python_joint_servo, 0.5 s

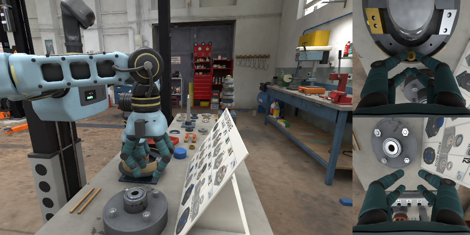R joints 104 72 -99 99 95 -93 28, 465 -378 1042, 0 0 -100, 100 -1 0, 27, tips 19 -21 131, 19 22 131, -19 21 131, -19 -21 131. L joints 86 -12 -99 81 87 -81 -86, 343 -153 929, 0 0 -100, 100 0 0, 13, tips 19 14 131, 19 -15 131, -19 -5 130, -19 5 130. Torso joints 734. Base. Camera 584 -749 1258, -15 96 -25, 99 15 -1
right.servo_j([1.807, 1.259, -1.724, 1.732, 1.653, -1.629, 0.483])
right.gripper.move(0.027)
right.move_thumb(0.019, -0.021, 0.131)
right.move_index(0.019, 0.022, 0.131)
right.move_middle(-0.019, 0.021, 0.131)
right.move_ring(-0.019, -0.021, 0.131)
left.servo_j([1.504, -0.210, -1.734, 1.416, 1.527, -1.408, -1.508])
left.gripper.move(0.013)
left.move_thumb(0.019, 0.014, 0.131)
left.move_index(0.019, -0.015, 0.131)
left.move_middle(-0.019, -0.005, 0.130)
left.move_ring(-0.019, 0.005, 0.130)
torso.move(0.734)
base.move(0.000, 0.000, 0.000)

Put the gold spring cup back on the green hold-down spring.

right.move_index(0.019, 0.021, 0.131)
right.move_ring(-0.019, -0.020, 0.131)
left.servo_j([1.504, -0.209, -1.734, 1.417, 1.526, -1.408, -1.508])
left.gripper.move(0.025)
left.move_thumb(0.019, 0.020, 0.131)
left.move_index(0.019, -0.020, 0.131)
left.move_middle(-0.019, -0.011, 0.131)
left.move_ring(-0.019, 0.012, 0.131)
